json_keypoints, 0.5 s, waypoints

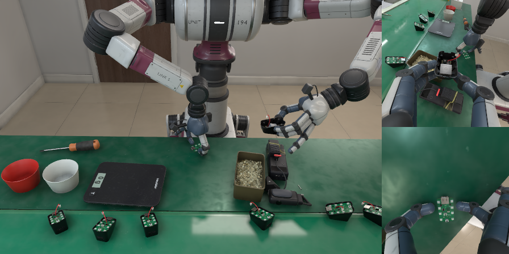R 442 -76 -1, 0 0 -100, -86 -52 0, 38, tips 0 -29 129, 23 102 129, 0 27 130, -23 101 131. L 537 168 161, 9 -82 -56, -99 -15 7, 29, tips 0 23 144, 23 -24 146, 0 -23 146, -23 -80 145. Camera 1249 -93 655, -82 0 -57, -1 100 1
{"right": {"points": [441.8, -76.4, 119.2, 466.7, -61.3, -0.8, 417.0, -91.4, -0.8], "thumb": [0.0, -28.8, 129.0], "index": [23.0, 102.4, 129.3], "middle": [0.0, 27.0, 130.2], "ring": [-23.0, 100.9, 130.8]}, "left": {"points": [525.9, 266.8, 228.3, 512.4, 164.3, 162.6, 560.8, 171.9, 159.2], "thumb": [0.0, 23.5, 143.9], "index": [23.0, -23.6, 146.2], "middle": [0.0, -23.2, 146.0], "ring": [-23.0, -79.8, 144.6]}}

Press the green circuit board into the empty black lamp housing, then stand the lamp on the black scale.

{"right": {"points": [441.9, -76.4, 116.4, 462.2, -64.0, -3.6, 421.3, -88.7, -3.6], "thumb": [0.0, -23.8, 128.7], "index": [23.0, 102.9, 129.6], "middle": [0.0, 21.0, 130.9], "ring": [-23.0, 102.7, 129.1]}, "left": {"points": [526.2, 266.7, 228.4, 520.0, 165.4, 162.2, 553.7, 170.7, 159.8], "thumb": [0.0, 4.3, 136.8], "index": [23.0, -6.6, 141.0], "middle": [0.0, -5.9, 140.8], "ring": [-23.0, -79.7, 144.7]}}
